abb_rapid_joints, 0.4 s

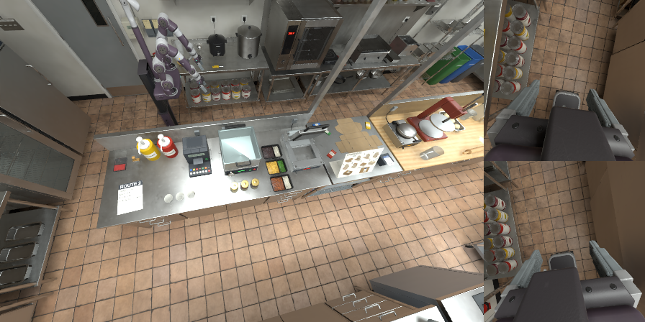R joints -4 -5 22 130 -10 8 14, 392 -170 355, 42 1 -91, 0 -100 -1, 94. L joints -5 3 10 137 -17 6 21, 392 169 355, 42 0 -91, 0 -100 0, 94. Torso joints 945. Base. Camera 418 -1605 1540, 14 42 -90, 98 -20 6
T_ROB_R: MoveAbsJ [-4.2,-4.6,22.2,129.9,-10.0,8.1,14.1], vmax, fine, tool0;
T_ROB_R: g_MoveTo 94.0;
T_ROB_L: MoveAbsJ [-4.6,3.0,9.8,136.9,-16.9,6.2,21.2], vmax, fine, tool0;
T_ROB_L: g_MoveTo 94.0;
Set_torso [944.7];
Set_base [0.0,0.0,0.0];

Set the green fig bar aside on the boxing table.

Set_base [30.0,-0.3,0.0];
